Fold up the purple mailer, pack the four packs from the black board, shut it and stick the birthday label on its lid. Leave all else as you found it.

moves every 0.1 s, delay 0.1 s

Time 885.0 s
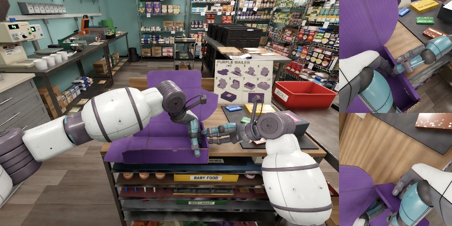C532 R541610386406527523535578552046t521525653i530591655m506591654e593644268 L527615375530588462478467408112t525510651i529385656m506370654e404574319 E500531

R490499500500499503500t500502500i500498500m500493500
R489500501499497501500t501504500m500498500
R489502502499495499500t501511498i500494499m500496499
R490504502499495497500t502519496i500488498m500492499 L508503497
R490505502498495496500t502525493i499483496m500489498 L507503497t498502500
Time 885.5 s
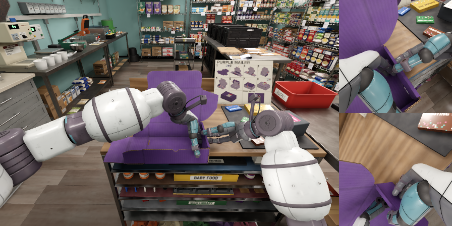C532 R540611387407533519538576552040t522531652i530590654m506593654e595641270 L527616375529587461479466408114t525510651i530382655m506370654e404575319 E500531

R490505502498494496500 L507502498t497502500i510495499
R491505501499494497500i500483496m500488498 L507501498i510496500
R492506500499496499500 Lt496498500i510497500
Rt500521494i500484496m500490498 Lt496496500
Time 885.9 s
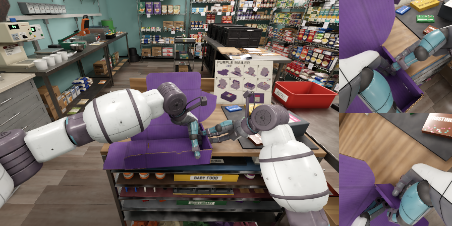C532 R540612388410540515542574553034t524534652i530587654m506589654e597638274 L527617375529587461479466408116t524512651i530381656m506370654e404575319 E500531

hold
L506501499i510498500
L504502499t497498501
L503502499t497498500
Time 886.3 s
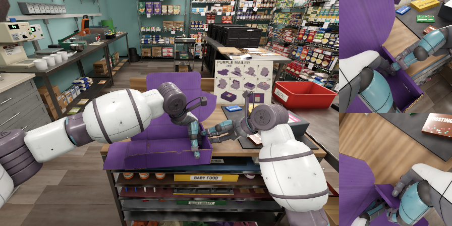C532 R540612388410540515542574553034t524533652i530587654m506588654e597638274 L527617375529587461479467408114t523510651i530382656m506370654e404575319 E500531

L502502499t497498500
L500502499
L498501499t497498500i508497499
L497501499i507497499m498499501
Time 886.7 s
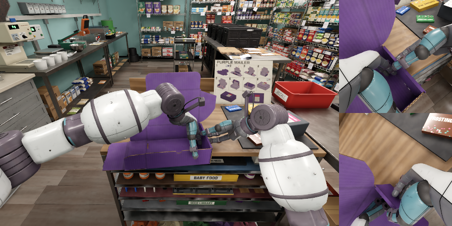C532 R540612388410540515541574553032t525533652i530585653m506587653e596638274 L525617375529587461477467408114t522510651i533381656m507370654e402576318 E500531

L496501500i506497499
Rt499520495i499489498m500494499 L495501500
Li504498500
Rt498518495i500492498m500496499 Li503499500
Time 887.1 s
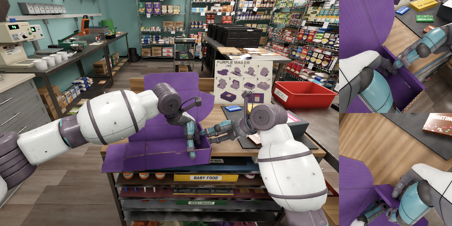C532 R539612388409540514541574553030t525533653i530582653m506585653e596639274 L524617375530587461476467409114t522509651i535380656m506370655e401576318 E500531

Rt498516496m500497500
Rt498513497i500494499m500498500 Li502500500
Rt497512497i500495499 Li501500500
Rt497512497i500496499m500499500 Li499500500
Rt497511497 Lt498499500m499499499
Li498500500
Li498501500
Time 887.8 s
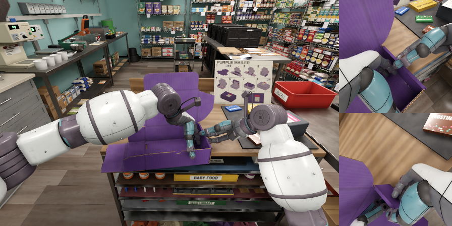C532 R539612388409539514540575553031t525532653i530582653m506585653e596639274 L524617375530587461475467409114t521509651i533381656m505370654e401576318 E500531

Li497501500
Lt499499500i497500500
Rt498513496 Li498493499
Li500490498m501499501
Lt500499501i500492498
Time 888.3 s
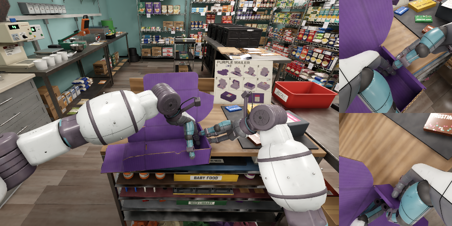C532 R539612388409539514540575553031t525532652i530582653m506585653e596639274 L524617375530587460475467409116t521510651i529376655m505370654e401576318 E500531

Rt498514497i500494499m500498500 Li501495498
Rt498515496 Li501496499
Rt498518496i499491499m500496500 Li501496499
Li501495498
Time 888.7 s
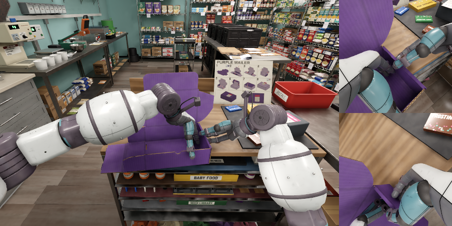C532 R539612388409539514540575553030t525532652i530582653m506585653e596639274 L524617375530587461475467409119t522511651i529372654m506370655e401576318 E500531

Rt498517496i500492498 Li501495498m501499499
Rt498515496i500494498
Rt497512497i500496499m500498500
Rt497510497i500497499m500499500 Li502497499m500501500
Rt497509498
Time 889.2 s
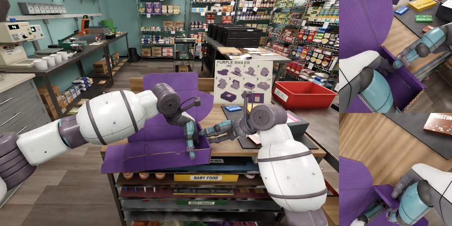C532 R539612388409539514540575553031t525532653i530582653m506584653e596639274 L524617375530587460475467409119t522511651i529370653m506370654e401576318 E500531

Rt497509498i500498499
Rt497510498i500497500 Li502498499
Rt497511498
Lt499497500i502500500
Li502502501
Rt497509497i499498499 Li502504502
Rt497508498 Li502506502
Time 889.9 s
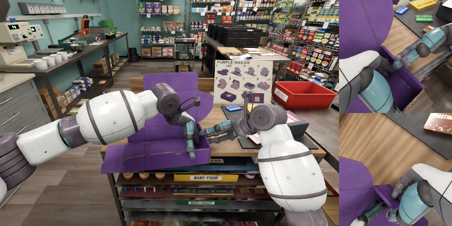C532 R539612388409539514540575553031t525532653i530582654m506584653e596639274 L524617375530587460475467409119t522510651i529370653m506370654e401576318 E500531

Ri500499500m500500501 Lm499500500
Rt497510498i500498500m500499501
Rt497511497i500497499m500499500 Li501501500
Ri500497499 Li501502500
Rt497510498 Li501503501m500499501
Rt497511498 Li500503501
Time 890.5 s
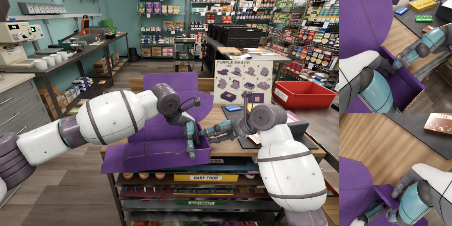C532 R539612388409539514540575553031t525532653i530582653m506584653e596639274 L524617375530587460475467409116t522510651i531377655m506370654e401576318 E500531

Rt497512497i500496499 L500502501i500503501
Li500503501
Li499498500
Li499492498
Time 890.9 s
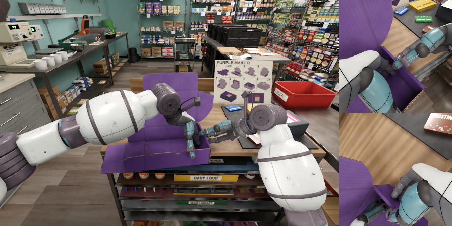C532 R539612388409539514540575553031t525532653i530582653m506584653e596639274 L524617375530587461475468409114t522510651i531380656m506370655e401576318 E500531

Li500491497m500499499
Li500492497
hold
Li501498500
